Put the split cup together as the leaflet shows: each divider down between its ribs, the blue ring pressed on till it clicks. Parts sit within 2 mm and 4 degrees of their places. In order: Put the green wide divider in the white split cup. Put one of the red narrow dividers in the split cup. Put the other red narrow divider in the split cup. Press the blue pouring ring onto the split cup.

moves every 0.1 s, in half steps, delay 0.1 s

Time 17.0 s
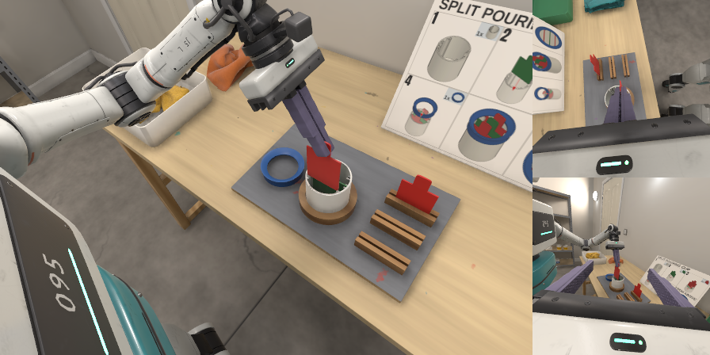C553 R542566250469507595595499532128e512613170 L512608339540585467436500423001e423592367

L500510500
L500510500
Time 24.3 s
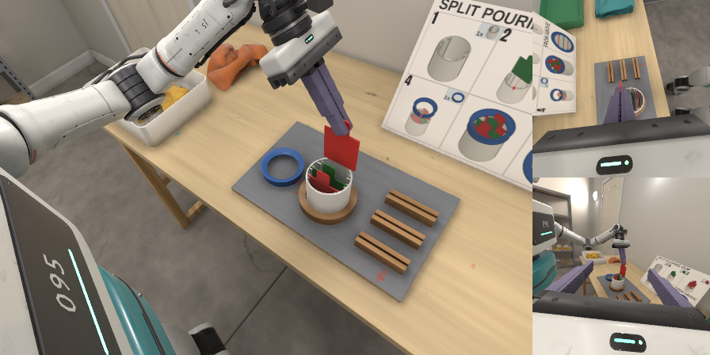C553 R542566250468507595595499532128e512613170 L520604347542584466436500423001e429589367

L494514502
hold
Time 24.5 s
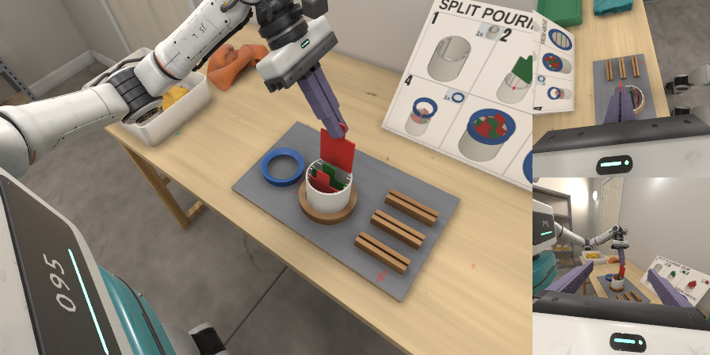C553 R542566250468507595595499532128e512613170 L518606347542584465436500423001e427590367

hold
hold
L502502500
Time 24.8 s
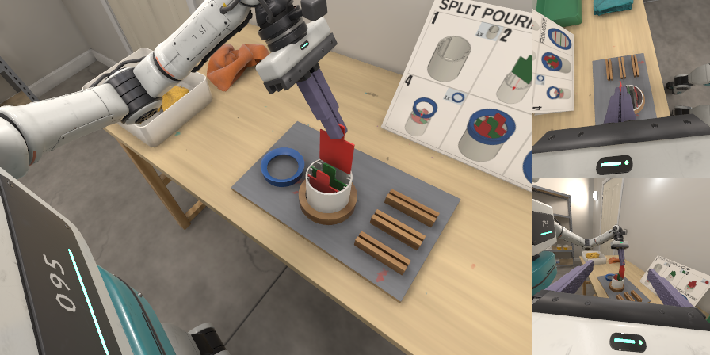C553 R542566250469507595595499532128e512613170 L518607347542584465436500423001e427590367

L502506500
L502508500
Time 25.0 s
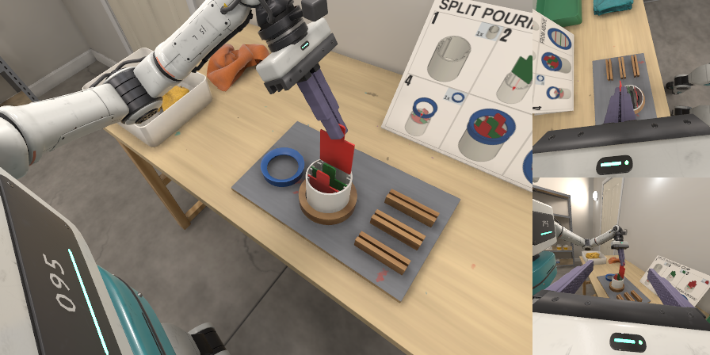C553 R542566250469507595595499532128e512613170 L519607347542584465436500423001e427590367

L500510500
L500510500
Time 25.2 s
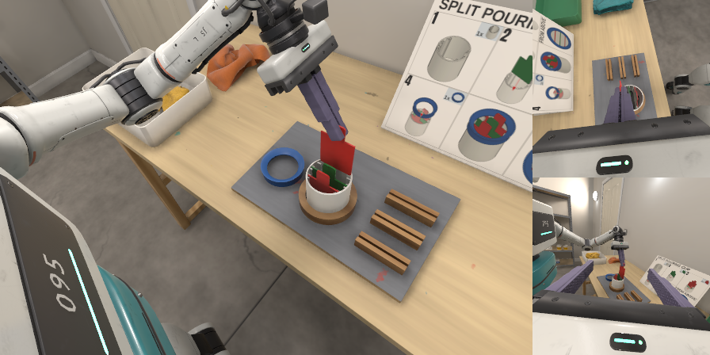C553 R542566250469507595595499532128e512613170 L519608347542584465436500423001e427591367

L500510500
L500510500
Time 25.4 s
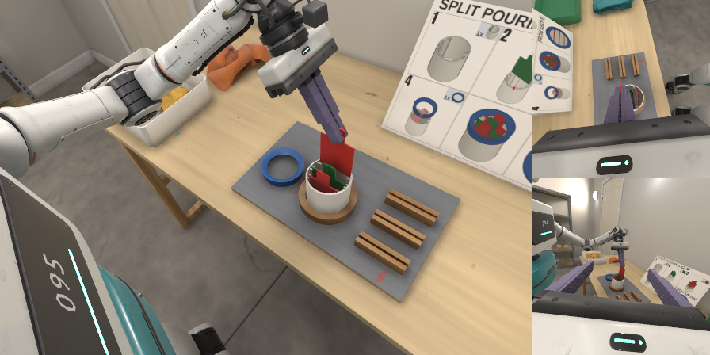C553 R542566250468507595595499532128e512613170 L519609347542584465436500423001e426591366

L500510500
hold
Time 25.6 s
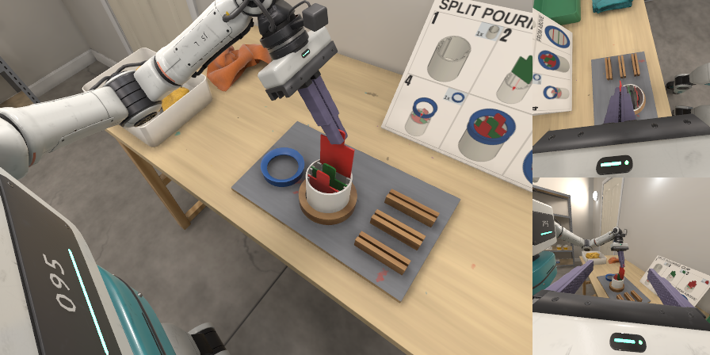C553 R542566250469507595595499532128e512613170 L519610347542584465436500423001e426592366

hold
hold
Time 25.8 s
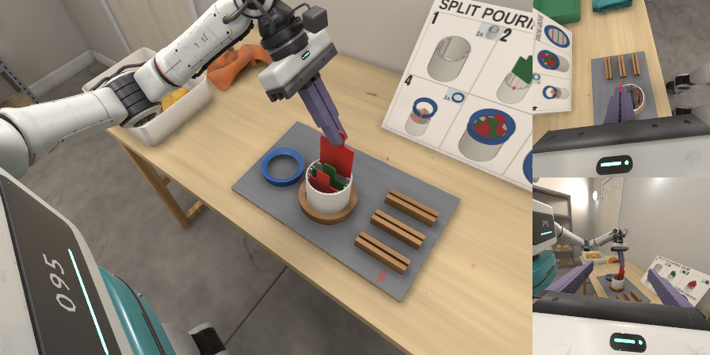C553 R542566250469507595595499532128e512613170 L519611347542584465436500423001e426592366

L500514500
L500530500
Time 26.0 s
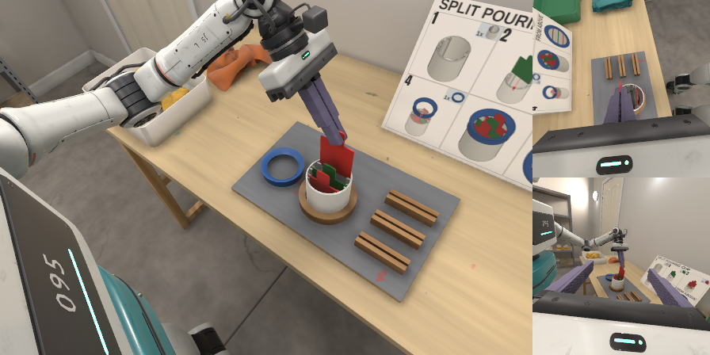C553 R542566250469507595595499532128e512613170 L519611347542584465436500423001e426592366

L500550502
L500562502
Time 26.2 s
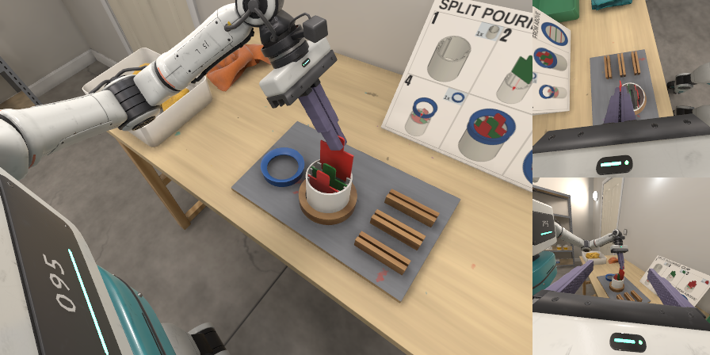C553 R542566250469507595595499532128e512613170 L519615347542584465436500423001e425593366

L500564500
L500556500
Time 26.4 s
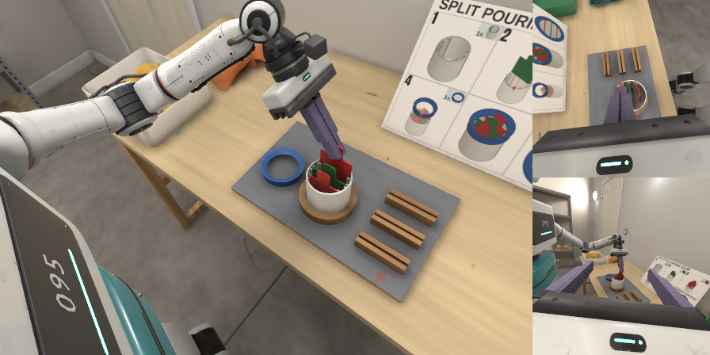C553 R542566250469507595595499532128e512613170 L519622347542584465436500423001e423596365

L500540500
L500522500500500500510
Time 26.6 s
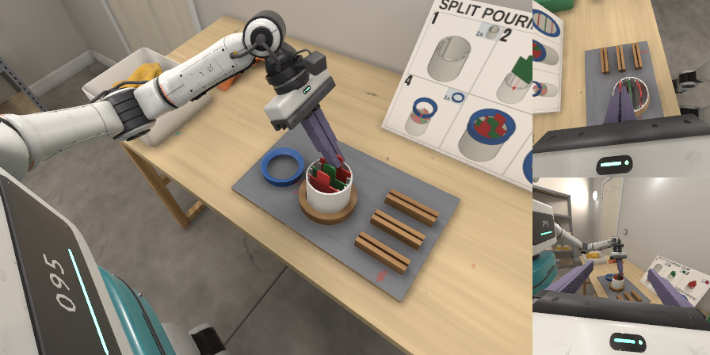C553 R542566250469507595595499532128e512613170 L519628347542584465436500423001e421598364

L500510500500500500509
hold
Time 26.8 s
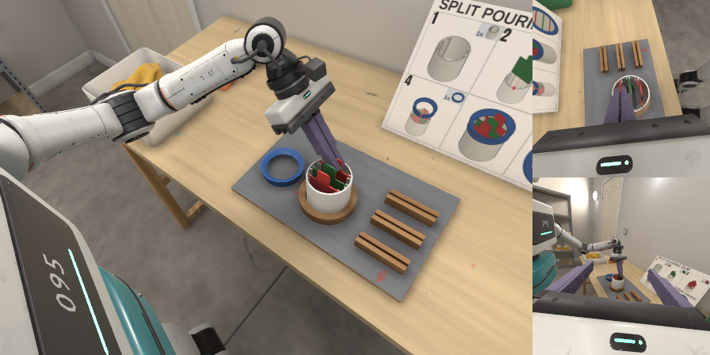C553 R542566250469507595595499532128e512613170 L519630347542584465436500423001e420599363

hold
hold
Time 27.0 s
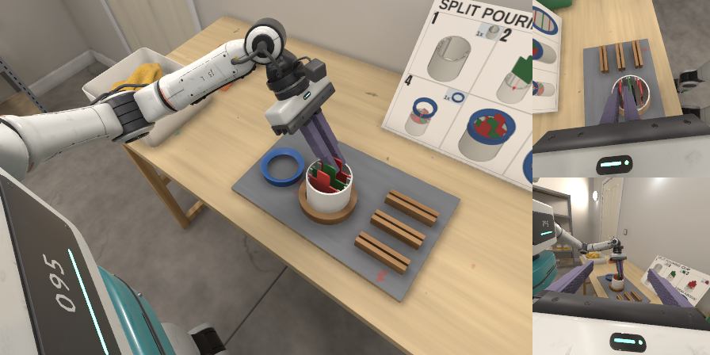C553 R542566250469507595595499532128e512613170 L519630347542584465436500423010e420599363

L500500500
hold
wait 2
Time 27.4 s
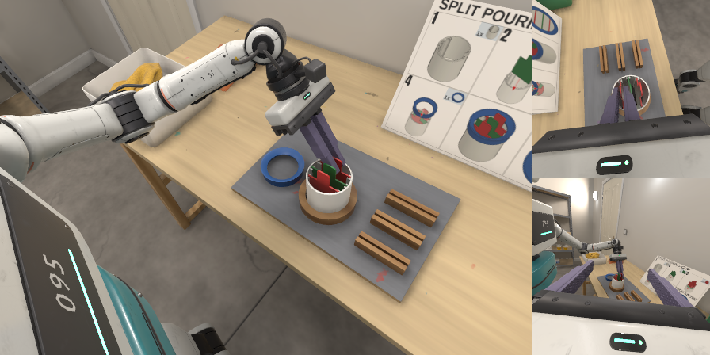C553 R542566250469507595595499532128e512613170 L519630347542584465436500423010e420599363

hold
L500486500
L500468500
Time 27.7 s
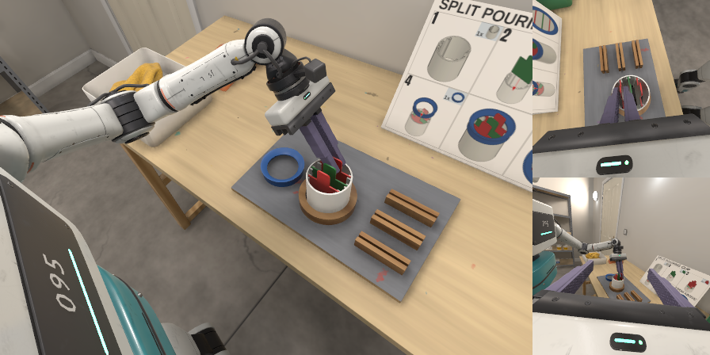C553 R542566250469507595595499532128e512613170 L519630347542584465436500423010e420599363

L496442502e515484507
L490430507500498500540
